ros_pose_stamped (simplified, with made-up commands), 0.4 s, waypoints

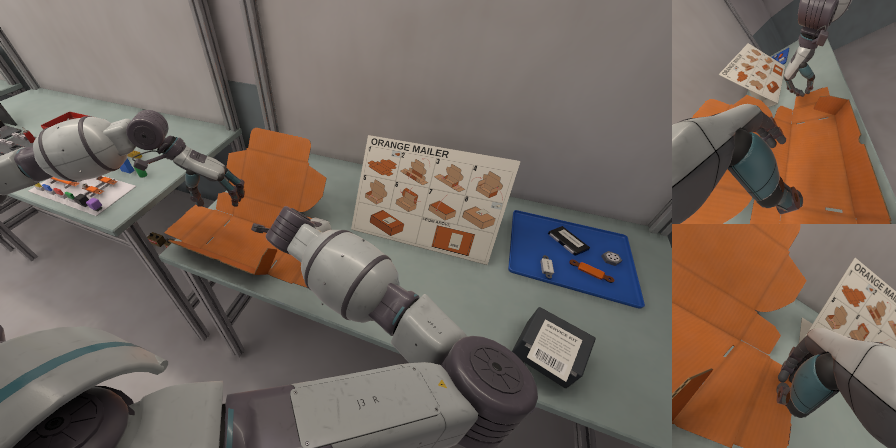R 658 -165 49, 1 1 -100, 100 -9 1, 8, tips 24 51 147, 29 74 151, 6 85 152. L 668 150 154, 0 0 -100, -41 91 0, 86, tips 22 -4 153, 30 -108 154, 6 -113 154. Base. Camera 133 -469 772, 65 29 -71, 38 -92 -3
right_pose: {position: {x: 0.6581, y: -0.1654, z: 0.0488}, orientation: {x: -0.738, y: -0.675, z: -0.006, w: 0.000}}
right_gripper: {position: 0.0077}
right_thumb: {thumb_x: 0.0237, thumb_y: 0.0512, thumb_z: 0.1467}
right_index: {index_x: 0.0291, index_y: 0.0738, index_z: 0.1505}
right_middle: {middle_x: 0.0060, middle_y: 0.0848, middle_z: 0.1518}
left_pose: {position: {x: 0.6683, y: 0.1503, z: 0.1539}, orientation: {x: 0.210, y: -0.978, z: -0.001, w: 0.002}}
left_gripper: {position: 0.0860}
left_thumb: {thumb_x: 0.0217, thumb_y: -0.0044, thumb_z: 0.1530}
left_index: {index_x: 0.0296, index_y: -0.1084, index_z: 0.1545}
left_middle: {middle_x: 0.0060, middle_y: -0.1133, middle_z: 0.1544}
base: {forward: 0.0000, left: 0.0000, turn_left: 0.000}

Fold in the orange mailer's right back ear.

right_pose: {position: {x: 0.6612, y: -0.1667, z: 0.0508}, orientation: {x: -0.711, y: -0.703, z: -0.014, w: -0.004}}
right_gripper: {position: 0.0270}
right_thumb: {thumb_x: 0.0212, thumb_y: 0.0378, thumb_z: 0.1532}
right_index: {index_x: 0.0300, index_y: 0.0806, index_z: 0.1546}
right_middle: {middle_x: 0.0060, middle_y: 0.0881, middle_z: 0.1542}
left_pose: {position: {x: 0.6707, y: 0.1456, z: 0.1369}, orientation: {x: 0.203, y: -0.979, z: -0.001, w: -0.003}}
left_gripper: {position: 0.0687}
left_thumb: {thumb_x: 0.0217, thumb_y: -0.0152, thumb_z: 0.1530}
left_index: {index_x: 0.0295, index_y: -0.1015, index_z: 0.1544}
left_middle: {middle_x: 0.0061, middle_y: -0.1035, middle_z: 0.1544}
base: {forward: -0.0002, left: 0.0001, turn_left: 0.000}
